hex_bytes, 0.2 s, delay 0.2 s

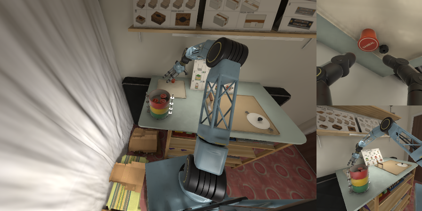R 164 611 961, -29 91 30, -76 -3 -65, 48, tips 0 -36 176, 30 125 156, 0 35 178, -30 125 157. Base. Camera 697, 0 74 67, 100 0 0

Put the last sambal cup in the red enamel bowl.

800800800800800800AED800800800800800800800800800800800800800800800
